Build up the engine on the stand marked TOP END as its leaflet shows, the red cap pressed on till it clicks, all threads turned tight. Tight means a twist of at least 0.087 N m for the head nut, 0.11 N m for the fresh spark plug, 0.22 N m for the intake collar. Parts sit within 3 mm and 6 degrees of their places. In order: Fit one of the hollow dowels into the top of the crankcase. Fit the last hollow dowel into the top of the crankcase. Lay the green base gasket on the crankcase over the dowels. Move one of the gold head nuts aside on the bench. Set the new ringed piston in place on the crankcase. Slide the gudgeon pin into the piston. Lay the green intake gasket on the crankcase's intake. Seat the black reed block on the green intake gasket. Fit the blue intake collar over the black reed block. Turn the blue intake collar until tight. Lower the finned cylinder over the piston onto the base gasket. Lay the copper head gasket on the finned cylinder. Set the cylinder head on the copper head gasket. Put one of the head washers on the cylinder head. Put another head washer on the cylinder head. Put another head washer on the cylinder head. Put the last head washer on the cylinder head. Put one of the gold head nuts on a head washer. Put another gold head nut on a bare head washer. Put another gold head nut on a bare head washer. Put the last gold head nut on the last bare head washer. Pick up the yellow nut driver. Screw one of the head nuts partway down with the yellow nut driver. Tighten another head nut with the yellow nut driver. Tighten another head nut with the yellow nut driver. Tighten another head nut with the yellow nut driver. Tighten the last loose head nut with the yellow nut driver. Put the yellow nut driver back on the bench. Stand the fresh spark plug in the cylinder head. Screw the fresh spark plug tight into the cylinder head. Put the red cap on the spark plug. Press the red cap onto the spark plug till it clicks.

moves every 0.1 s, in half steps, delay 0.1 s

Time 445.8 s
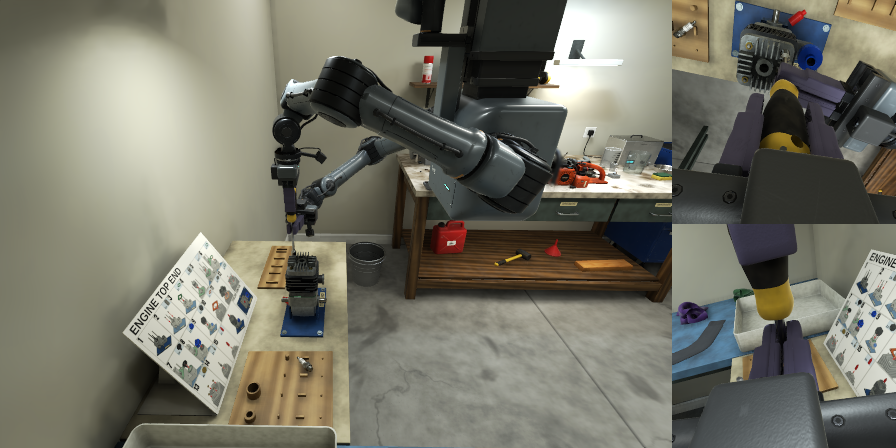C528 R467618462481500402402500519007e537591579 L468601465500600500501500600034e503518401

L500500500500590500500e514474508
L500500500500606500500
L501500501500610500500
L501500501500610500500
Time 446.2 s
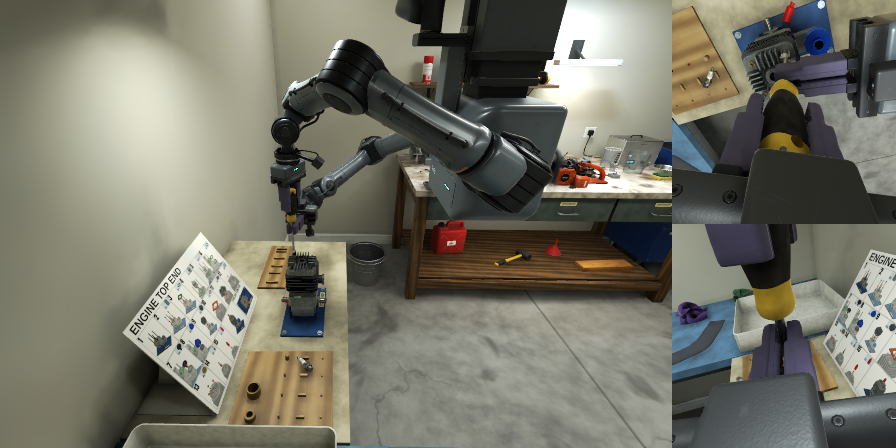C528 R467618462481500402402500519007e537591579 L468601465500600500559500581034e506512402

L501500501500610500500
L500500500500610500500
L500500500499610499500e520472517
L500500500499610499500
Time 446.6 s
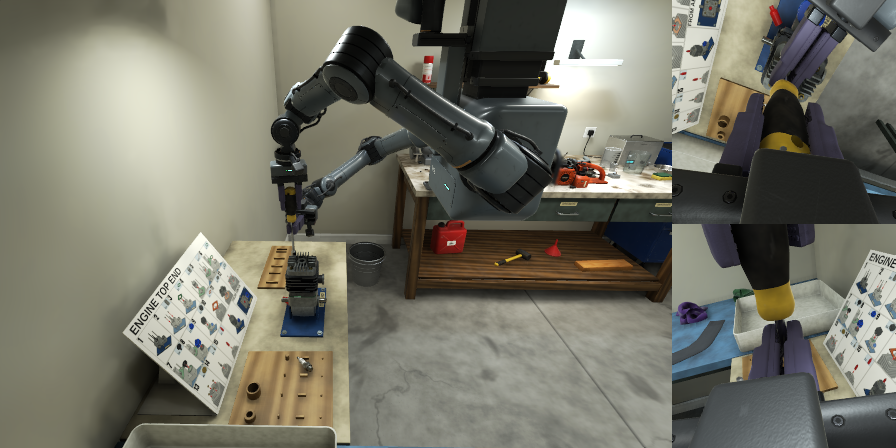C528 R467618462481500402402500519007e537591579 L468601465500600500599500511034e509507404

L501500499500612500500
L501500499500610500500e524474518
L500500500499610501500e522480521
L500500500499610501500e509492511
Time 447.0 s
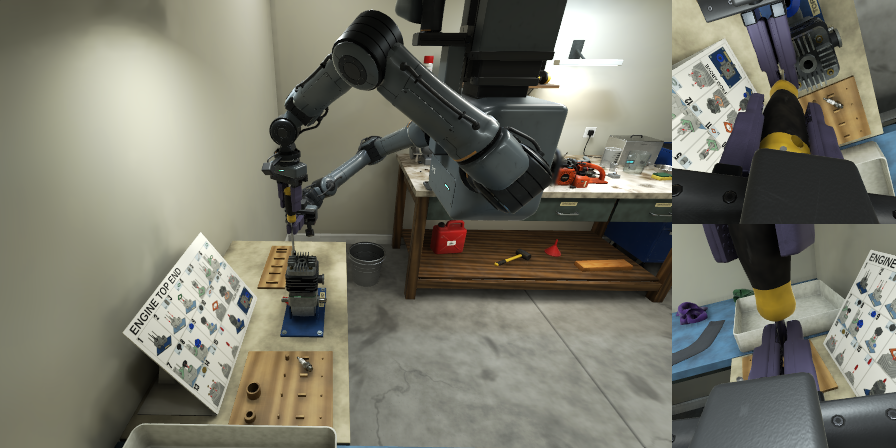C528 R467618462481500402402500519007e537591579 L468601465500600501574501433034e513502407

L500500500499610501500e500500503
L500500500499610501500e501500501
R500500500499500499500 L500500500500610500500e500500500
L499500499500612500500e500498500
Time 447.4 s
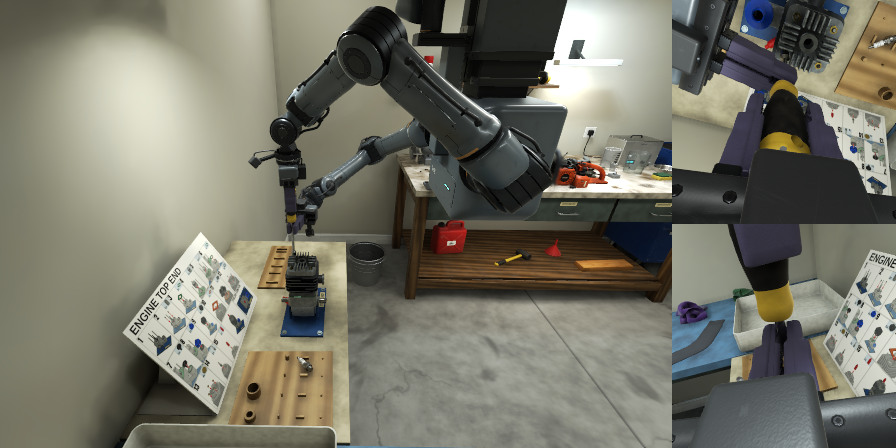C528 R467618462481500402402499519007e537591579 L468602465500600500500500400034e515501409

L500500500500612500500e500498500
L500500500500610500500e501500499
L500500500500610500500e501500499
L500500500500610500500e503496500
